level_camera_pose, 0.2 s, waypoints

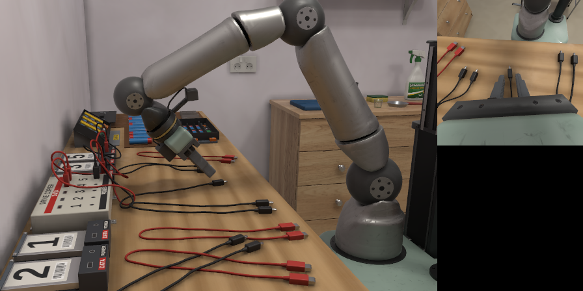R -26 293 933, 63 74 25, 37 0 -93, 24. Camera 335, 0 25 97, 100 0 0
R494573483563574525537500407024

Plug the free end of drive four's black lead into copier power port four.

R497576485565571525537500407024
